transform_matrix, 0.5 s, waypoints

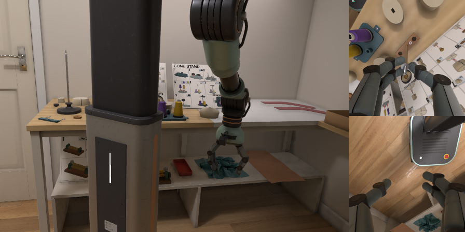R 112 -246 767, 0 0 -100, 0 100 0, 59, tips 0 -39 145, 12 38 146, -12 38 146. L 553 381 966, 0 0 -100, 17 99 -1, 5, tips 0 11 145, 12 -11 146, -12 -10 147. Base. Camera -668 -426 1151, 87 42 -27, 45 -89 6
right matrix: -1.000 0.000 -0.002 0.112 0.000 1.000 0.001 -0.246 0.002 0.001 -1.000 0.767; gripper: 0.059; thumb: 0.000 -0.039 0.145; index: 0.012 0.038 0.146; middle: -0.012 0.038 0.146
left matrix: -0.986 0.166 -0.002 0.553 0.166 0.986 -0.005 0.381 0.002 -0.005 -1.000 0.966; gripper: 0.005; thumb: 0.000 0.011 0.145; index: 0.012 -0.011 0.146; middle: -0.012 -0.010 0.147
base: 0.000 0.000 0.000

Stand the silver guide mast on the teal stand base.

right gripper: 0.060
left matrix: -0.969 0.246 -0.007 0.544 0.246 0.969 -0.010 0.306 0.005 -0.012 -1.000 0.990; gripper: 0.000; thumb: 0.000 0.000 0.140; index: 0.012 -0.003 0.143; middle: -0.012 -0.001 0.143
